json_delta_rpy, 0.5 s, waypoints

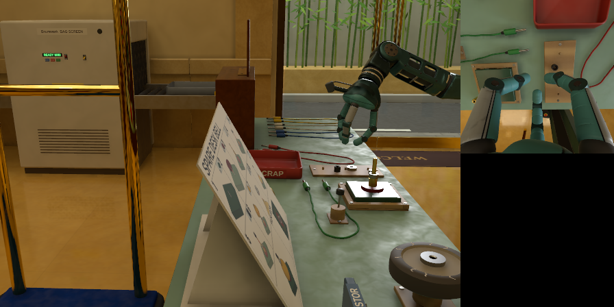R 389 -368 1001, 17 -19 -97, -99 -6 -16, 28, tips 0 -23 152, 20 11 152, -19 11 152. Base. Camera 1518 109 1323, -75 -59 -29, -62 79 0

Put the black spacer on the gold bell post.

{"arm": {"position": {"x": -31.1, "y": -41.1, "z": -53.8}, "rotation": {"roll": 10.5, "pitch": 8.9, "yaw": -25.0}, "thumb": {"thumb_x": 0.0, "thumb_y": -0.1, "thumb_z": 0.0}, "index": {"index_x": -0.1, "index_y": 0.4, "index_z": 0.0}, "middle": {"middle_x": 0.2, "middle_y": -0.3, "middle_z": 0.2}}}
